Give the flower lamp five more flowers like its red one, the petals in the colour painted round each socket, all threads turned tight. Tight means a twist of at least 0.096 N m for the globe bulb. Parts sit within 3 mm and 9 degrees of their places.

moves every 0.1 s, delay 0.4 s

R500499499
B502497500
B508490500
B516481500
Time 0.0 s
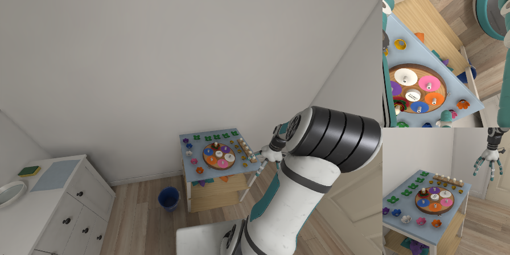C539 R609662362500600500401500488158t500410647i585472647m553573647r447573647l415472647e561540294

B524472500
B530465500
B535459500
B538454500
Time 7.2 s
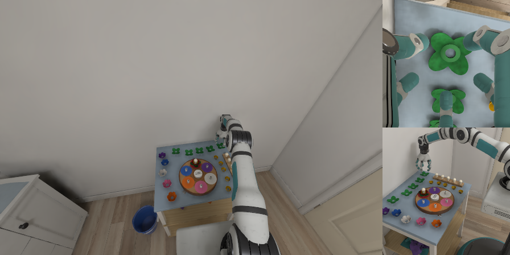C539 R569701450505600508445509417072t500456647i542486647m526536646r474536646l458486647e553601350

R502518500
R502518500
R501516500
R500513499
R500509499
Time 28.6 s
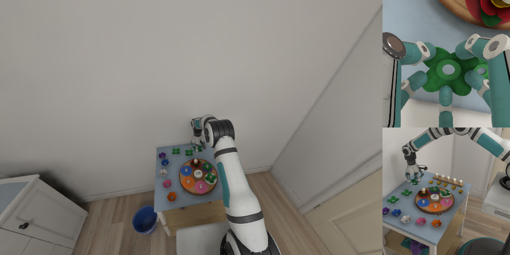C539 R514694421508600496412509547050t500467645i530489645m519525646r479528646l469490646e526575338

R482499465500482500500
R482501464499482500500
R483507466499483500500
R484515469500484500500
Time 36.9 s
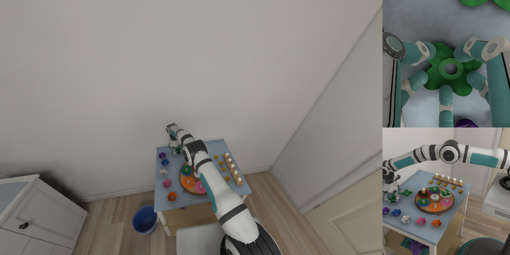C539 R470711436506600507433509427050t500467645i526491644m521527646r481526646l470489645e506609344

R518489456500511500500
R516496462500510500500
R508499481
R502500495499501499500
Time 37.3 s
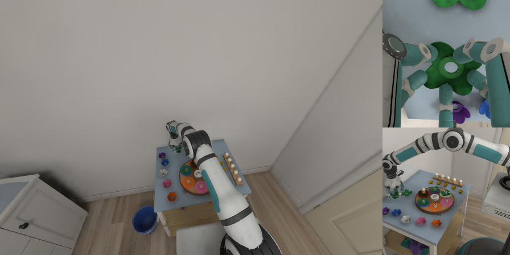C539 R474699426507600507427510433047t500470645i526491644m522527646r481525646l470489645e508586338

hold
hold
hold
hold
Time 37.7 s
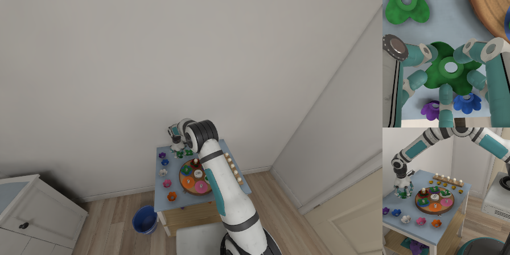C539 R478697414507599507420510441047t500471645i526492644m522526646r481525646l470488645e510577334

hold
R501499499
hold
hold
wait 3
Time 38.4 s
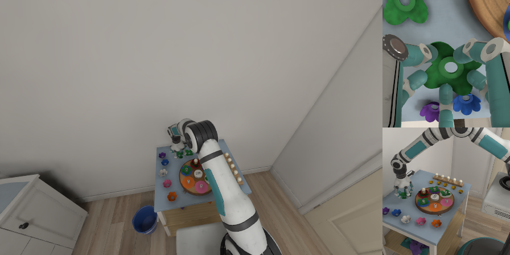C539 R478697414508599506420510441047t500471645i526492644m522526646r481525646l470488645e510577334

R503496495500501500500
R505494488500503500500
R509495478500505500500
R512498470500508500500
R516499461500510501500
R518499454500512501500
R519499451500512500500
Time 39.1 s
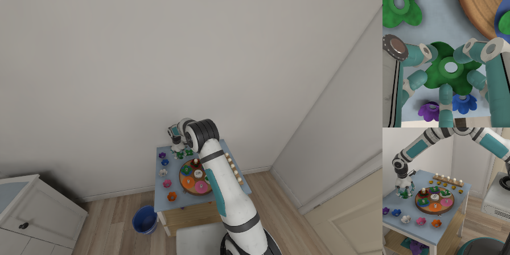C539 R480696408509599506417510445047t500471645i526492644m522526646r481525646l470488645e511572331

R520499451499512500500
R520499451499513500500
R519499453500513500500
R516500458500511500500
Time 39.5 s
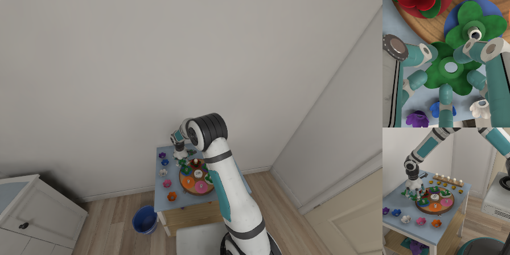C539 R487696390509600505409510460047t500471645i526492644m522526646r481525646l470488645e514561322

R514501466499508500500
R510504477499506500500
R506506486499504500500
R503504493
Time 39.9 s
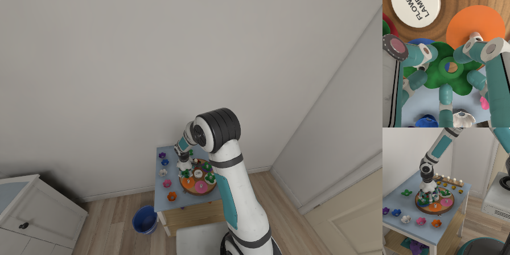C539 R495696369509600503403510478047t500471645i526492644m522526646r481525646l470488645e517552313

hold
R501499499
hold
hold
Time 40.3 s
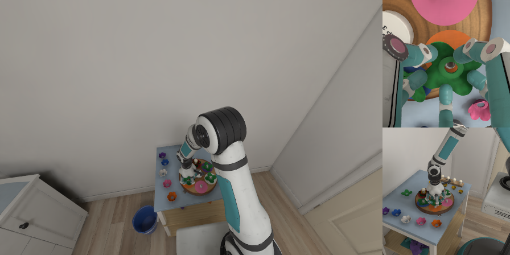C539 R498698362509600502402509484047t500471645i526492644m522526646r481525646l470488645e518551312

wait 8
R500501501500498499500
R499503503500496498500
R499504503500497498500
R499505501500498498500
R500505499
R501505499
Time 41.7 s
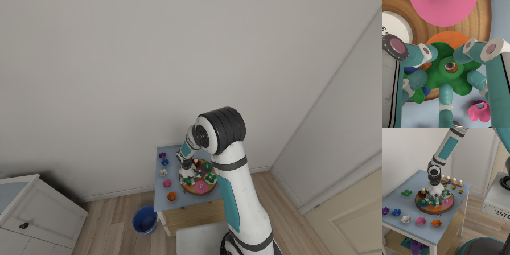C539 R497699363510599502402511481047t500471645i526492644m522526646r481525646l470488645e517552313

R501505499
R501505500
R501505500
R501505499
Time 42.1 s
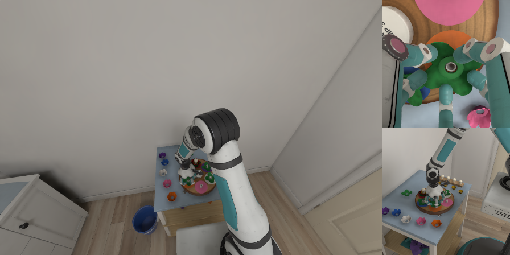C539 R497701363513599502403513479047t500471645i526492644m522526646r481525646l470488645e515553314

R501505499
R501505499
hold
hold
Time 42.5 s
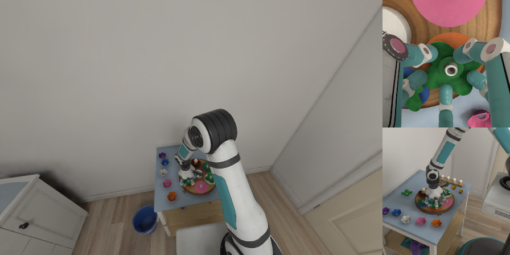C539 R497704363513599502403513479047t500471645i526492644m522526646r481525646l470488645e515555316

hold
hold
hold
hold
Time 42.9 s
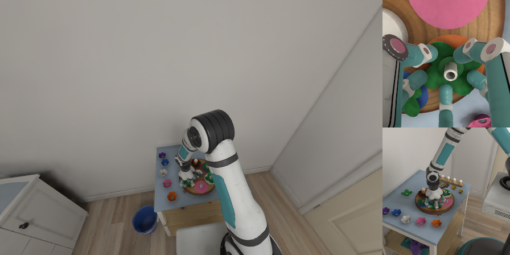C539 R497706363513599502403513479047t500471645i526492644m522526646r481525646l470488645e514556317

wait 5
Rt500497500i503499500m496499499r501500499l500502499
Rt500492501i509497501m500504500r497505500l494500500
Rt500488502i514496502m503507501r494509501l490499501
Rt500489501i512496502m504508501r494509501l490498501
Rr496506501l494498501
Rt500498500m502502500
hold
hold
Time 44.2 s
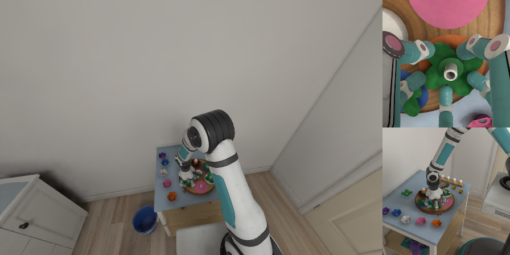C539 R497706363513599502403513479061t500461646i536488646m523531646r477530646l464488646e514556317

R501493499
R501485500
R501475505500502501500
R501467513500505501500
R502471525500510500500
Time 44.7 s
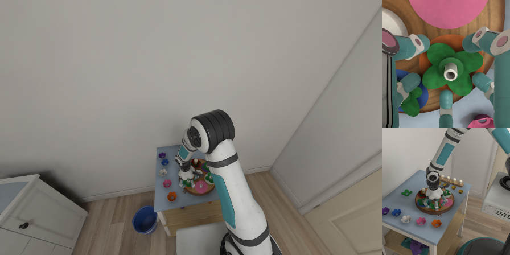C539 R497706363513599502403513479069t500457646i540487646m525534647r475534647l460487646e514555316

R502481536500515500500
R502491542500517501500
R502497544500517501500
R502499544500518500500
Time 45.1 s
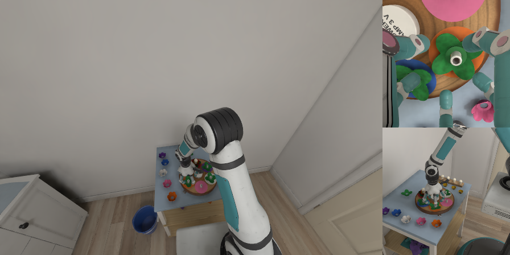C539 R497694368512599501402512484069t500457646i540487646m525534647r475534647l460487646e518551313

R502499544501518500500
R502499543501518501500
R503499543501518501500
R502500544501518500500
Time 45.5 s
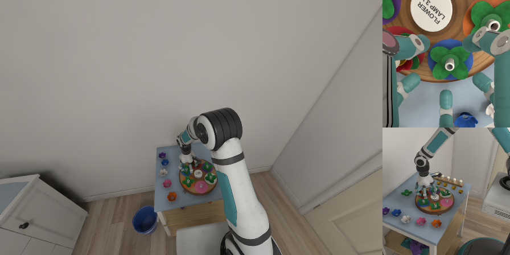C539 R498691387511599498401511510069t500457646i540487646m525534646r475534647l460487646e519558322

R502503544501518500500
R502511543501517501500
R502519540502516501500
R502521531502513500500
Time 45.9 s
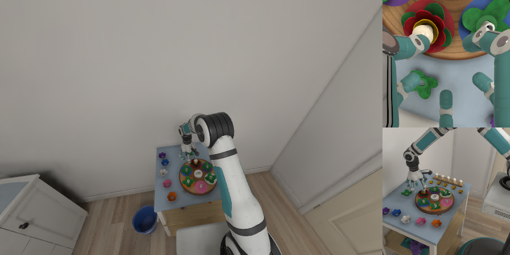C539 R498691406510599495408511538069t500457646i540487646m525534646r475534647l460487646e519570333

R502517520501508500500
R501508509501504501500
hold
R501499499
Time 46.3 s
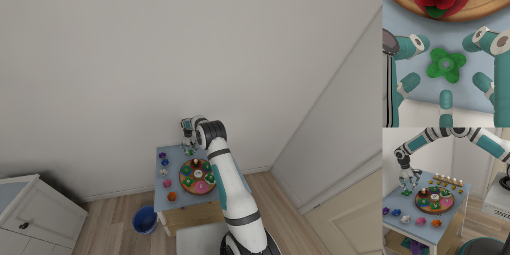C539 R499697424508599494421510560069t500457646i540487646m525534646r475534647l460487646e519588343

hold
hold
hold
R500505499t500499500i501500500m500502500r499501500l499500500
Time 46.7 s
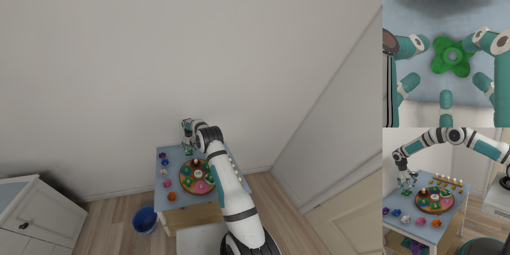C539 R499701428507600494424509565069t500457646i540487646m525534646r475534647l460487646e520591345

R499512499500499500500
R499516499
R500516499t500499500i501500500
R501515499
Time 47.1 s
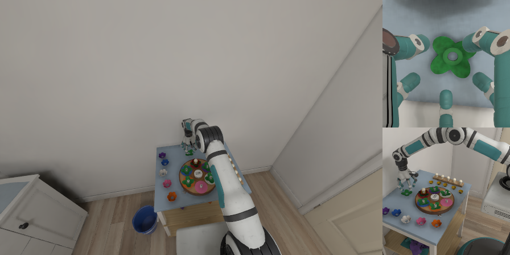C539 R499701429507600494424509564069t500457646i540487646m525534647r475534647l460487646e520592345

R501512499500500500500
R501508499
R501505499
hold
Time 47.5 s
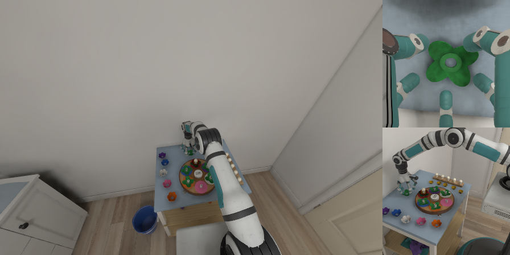C539 R499709428507600494424510564072t500456647i541487647m525536647r474535647l459487646e519597346

hold
hold
Rt500503500i497501500m498497500r502497500l503501500
Rt500507500i493502500m496494500r504495500l506502500
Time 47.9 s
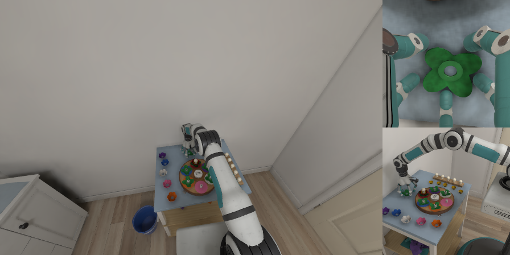C539 R499713428507600494424510564072t500456647i542487647m525536647r474535647l459487646e519599347

Rt500510500i491503500m495492500r506492500l509503500
Rt500511500i489503500m494491500r507491500l511503500
Rt500503500i498500500m499498500r502498500l502500500
R501500499t500503498i497501498m497496498r503496498l502501498
Rt500504498i497501498m497495497r503495497l503501498
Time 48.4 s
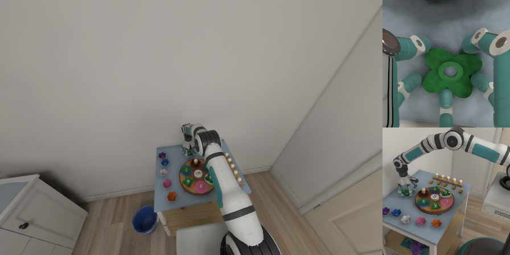C539 R499713428507600494424510564060t500462647i536488647m522531647r477531647l464488647e519599347

Rt500507498i494502498m495493497r505493497l506502498
R501498499t500508498
R501493499t500507498
R502484495500501500500
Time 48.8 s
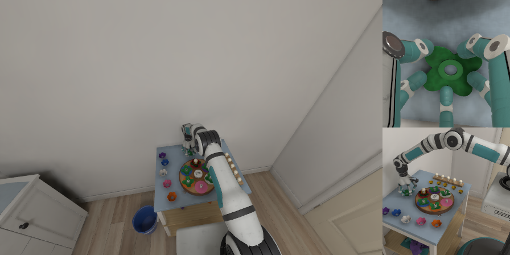C539 R499712429507600494424509564054t500463647i530490645m520528646r480528646l469490645e519599347

R504472489500502500500
R506465480500505500500
R508462471500508500500
R510464463500509500500
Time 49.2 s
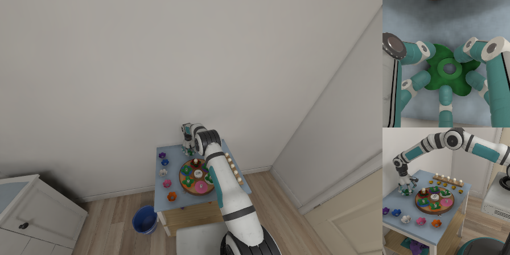C539 R499709428507600494424510564050t500467646i526491644m520526646r480526646l474491644e519596346

R512469458499511500500
R513476454499512500500
R514485452499513500500
R514492450499513500500
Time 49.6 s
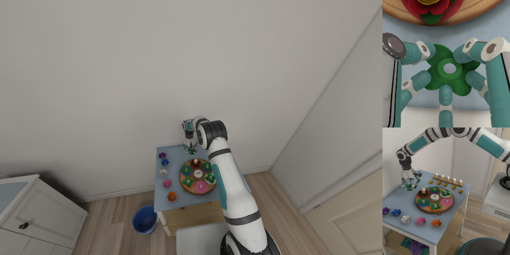C539 R502694416507600494431509572050t500467646i526491644m520526646r480526646l474491644e521576337

R514496449499513500500
R514498449500514500500
R514499449500514500500
R514502449499513500500
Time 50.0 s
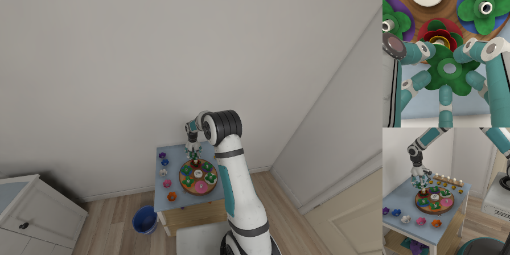C539 R507687395505600492446509584050t500467646i526491644m520526646r480526646l474491644e525559324

R514507450499513500500
R513515454499512500500
R512523460499510500500
R509523470500508500500
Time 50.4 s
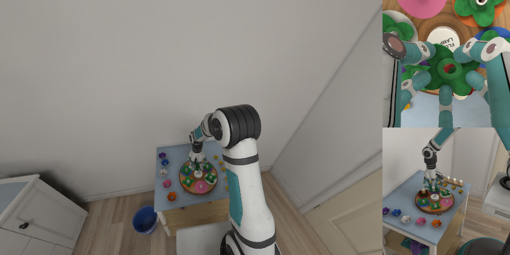C539 R512687372503600492465509593050t500467646i526491644m520526646r480526646l474491644e529548312

R506517481500505500500
R503509490500503500500
R502503495
hold
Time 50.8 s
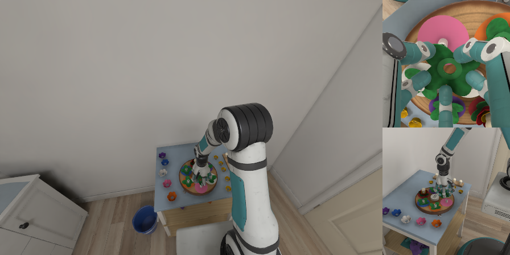C539 R517696355502600491481509598050t500467646i526491644m520526646r480526646l474491644e530546310

hold
hold
R500501501498500500500
R500502501496500500500
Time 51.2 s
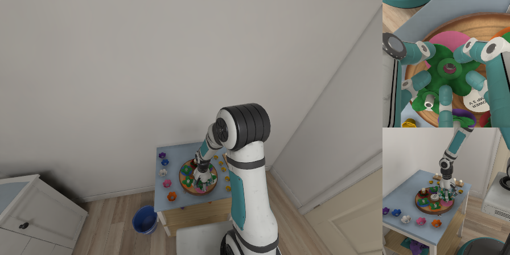C539 R518698352502600491483509598050t500467646i526491644m520526646r480526646l474491644e530547310

R501503501496500500500
R501504501
R501505499
R501504499
R501504499
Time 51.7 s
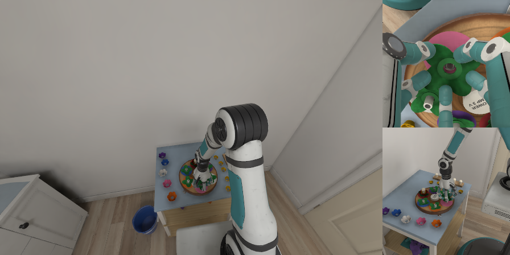C539 R517699353502599487483513598050t500467646i526491644m520526646r480526646l474491644e529549313

R501505499
R501506499
R501506499
R501505499
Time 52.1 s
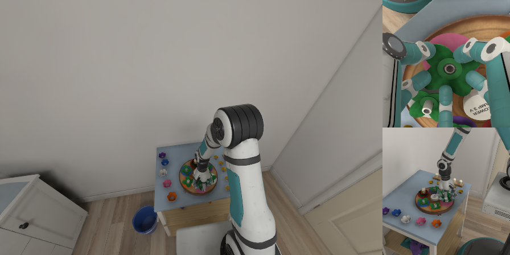C539 R517701353502599486483514598050t500467646i526491644m520526646r480526646l474491644e529550315

R501505500
hold
hold
R501499499
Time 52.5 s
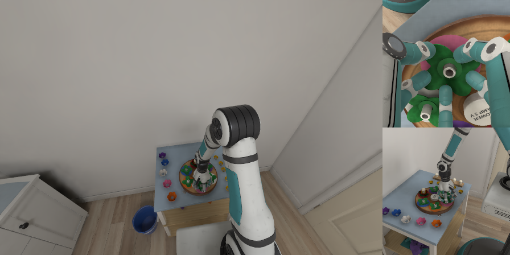C539 R517704353502599486483514598050t500467646i526491644m520526646r480526646l474491644e528552317

hold
hold
hold
Rt500503499i501500500m496496499r504497499l499500500
Rt500498500i506498502m500501500r500501500l494498502
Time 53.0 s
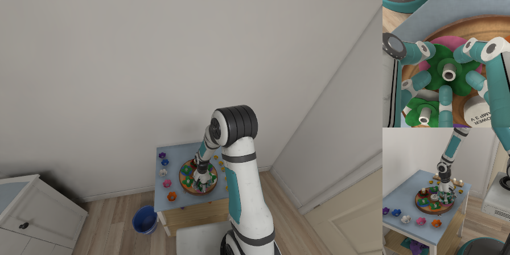C539 R517706353502599486483514598050t500467646i526491644m520526646r480526646l474491644e528552318

Rt500493500i512496502m504506500r497506500l488496502
Rt500491501i513496502m505508501r495508501l487496502
Rm505508501r495508501
Rm502504500r497504500
Rt500499500
hold
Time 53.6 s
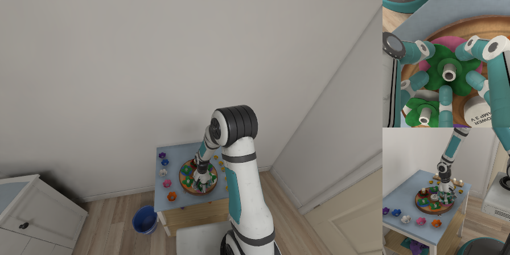C539 R517706353502599486483514598057t500462646i533489646m522529646r479529646l467489646e528552318

R500496499
R500489499
R498485498
R493486497501501500500
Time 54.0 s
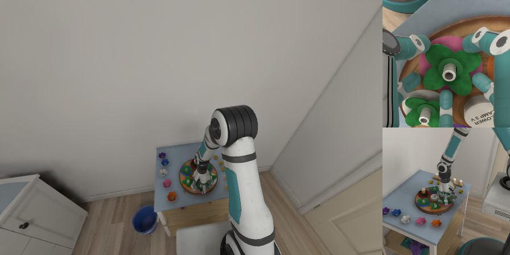C539 R517706353502599486483514598069t500458647i540487647m525534646r475534646l460487647e528552318

R482490493502501500500
R469495489504502501500
R459498487505503501500
R455499486506503501500
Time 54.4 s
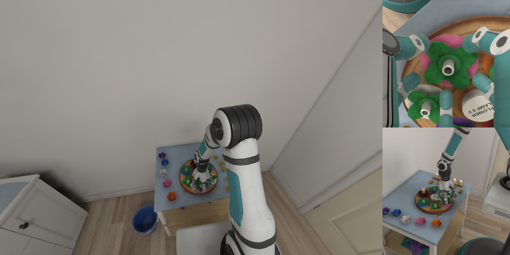C539 R516701353502599487484514598069t500458647i540487647m525535646r475535646l460487647e528549314

R453499484506503501500
R453499484506503501500
R454499485506503502500
R456499485505503502500
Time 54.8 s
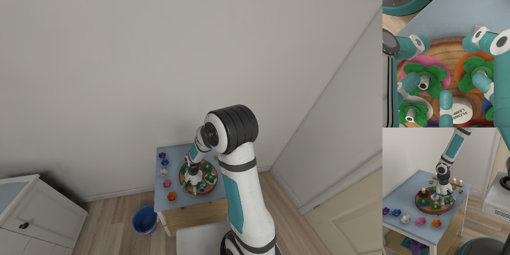C539 R499699348501600494488506599069t500458647i540487647m525535646r475535646l460487647e520547308

R464499487504502501500
R476499492503501501500
R487499496502501501500
hold
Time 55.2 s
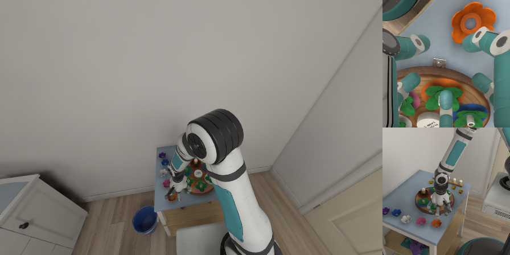C539 R478699342500600503492497600069t500458647i540487647m525535646r475535646l460487647e511548302

hold
hold
R501499499
R501501499
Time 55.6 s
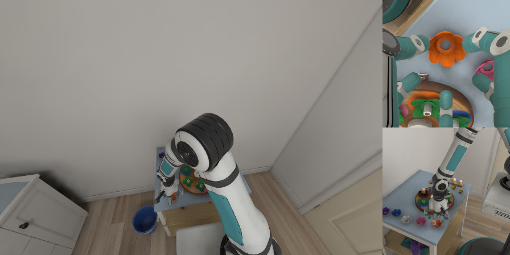C539 R470699340500600506494494600069t500458647i540487647m525535646r475535646l460487647e507548300

R501506499
R500512500500499500500
R500516500
R500517500
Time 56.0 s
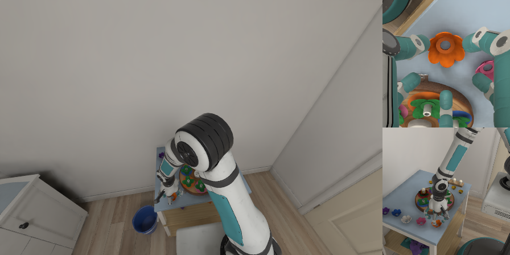C539 R470700340500600506494494600069t500458647i540487647m525535646r475535646l460487647e507549300

R500515500
R501512499
R501508499
R501504499
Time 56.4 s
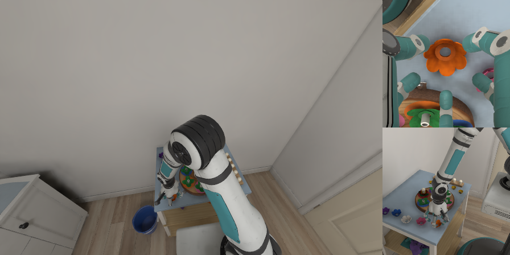C539 R470706340500600506493494600069t500458647i540487647m525535646r475535646l460487647e503553304

R501502499
hold
hold
hold
